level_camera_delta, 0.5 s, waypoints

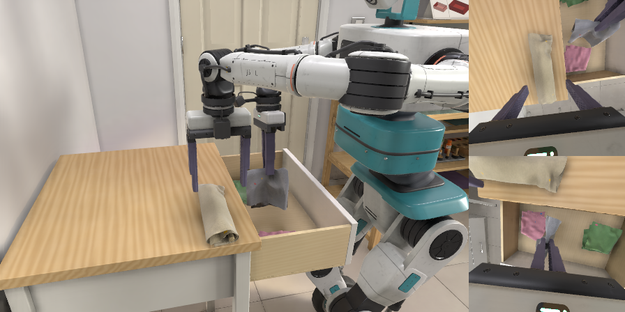R 97 426 851, 4 99 -17, -21 17 96, 9. L -32 373 679, 0 100 0, 97 0 22, 99. Base. Camera 1270, 0 41 91, 100 0 0

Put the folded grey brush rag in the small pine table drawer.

R500512498500500500498 L500500500 B500500500
